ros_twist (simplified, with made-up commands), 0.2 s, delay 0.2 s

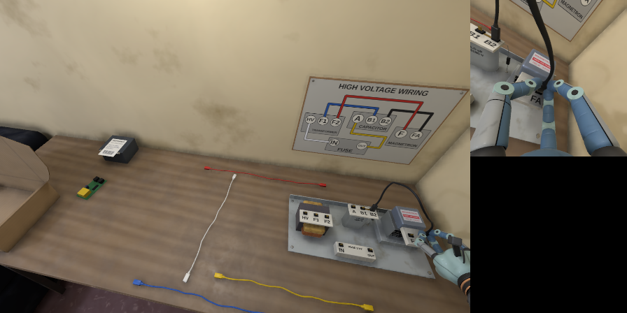R 378 -341 135, 92 -14 -37, -15 -99 0, 4, tips 0 -20 145, 4 1 147, -4 2 147. Base. Head 3 44. Camera 53 215 744, 72 4 -70, 5 -100 0

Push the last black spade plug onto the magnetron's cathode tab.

twist: {linear: {x: 0.000, y: 0.000, z: -0.006}, angular: {x: 0.00, y: 0.00, z: 0.00}}
gripper: {position: 0.054}
thumb: {thumb_x: 0.000, thumb_y: 0.000, thumb_z: 0.000}
index: {index_x: 0.000, index_y: 0.000, index_z: 0.000}
middle: {middle_x: 0.000, middle_y: 0.000, middle_z: 0.000}
cmd_vel: {linear: {x: 0.000, y: 0.000}, angular: {z: 0.00}}
head: {pan: 0.00, tilt: 0.00}
